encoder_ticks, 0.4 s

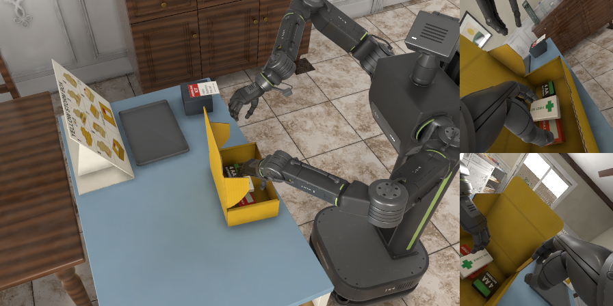R joints 128 40 -121 111 65 -50 73, 580 -114 1055, 25 5 -97, 95 20 26, 27, tips 12 20 105, 17 60 105, 3 60 106, -11 60 102, -23 62 92. L joints 96 34 -101 86 107 -43 -18, 583 46 927, 3 -5 -100, -45 89 -6, 64, tips 13 -3 104, 18 -77 105, 3 -81 106, -10 -76 102, -23 -74 92. Torso joints 649. Base. Camera 867 895 2046, -16 -65 -74, -97 25 -1
3509,2501,677,3307,2790,1484,2876,27,12,20,105,17,60,105,3,60,106,-11,60,102,-23,62,92,3145,2433,894,3028,3269,1557,1846,64,13,-3,104,18,-77,105,3,-81,106,-10,-76,102,-23,-74,92,649,0,0,2048

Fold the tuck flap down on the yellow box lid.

3552,2384,741,3191,2847,1458,2867,28,12,19,105,17,60,105,3,60,106,-11,60,102,-23,62,92,3066,2627,1020,3067,3472,1482,1501,61,13,-3,104,18,-76,105,3,-77,105,-10,-76,102,-23,-77,91,648,0,0,2048
